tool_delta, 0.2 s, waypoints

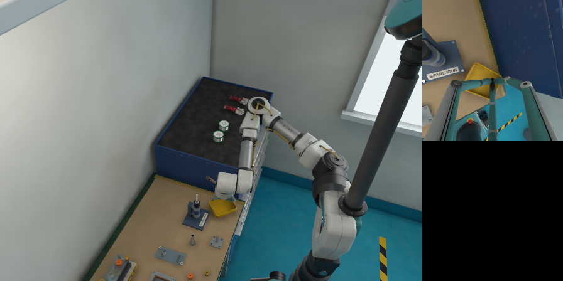R 105 1251 944, 4 89 45, 90 -23 38, 7, tips 0 -10 199, 8 5 200, -9 5 199. Camera 1340, 3 69 73, 100 -4 0

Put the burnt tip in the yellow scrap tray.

R499500504500500500493t500507498i491494496m510494496
